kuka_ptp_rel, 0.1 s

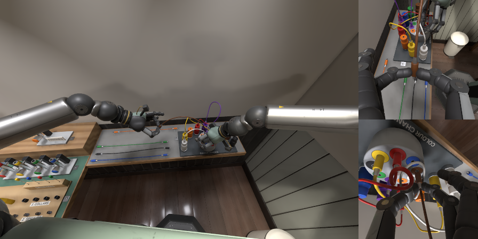R joints 101 45 -121 117 -35 -11 16, 537 -100 952, 32 42 -85, -76 65 3, 0, tips 0 -7 145, 23 41 147, 0 11 147, -23 41 147. L joints 72 70 -77 120 -42 14 154, 501 132 1057, 20 -76 -62, -97 -22 -6, 5, tips 0 6 129, 23 -79 145, 0 -17 130, -23 -89 140. Torso joints 786. Base. Camera 134 7 1513, 69 6 -72, 8 -100 0

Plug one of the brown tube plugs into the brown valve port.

R: PTP_REL {A1 -0.09, A2 -0.06, A3 0.00, A4 -0.10, A5 0.06, A6 -0.01, A7 -0.05}
R: GRIP(0.0)
L: GRIP(0.0)
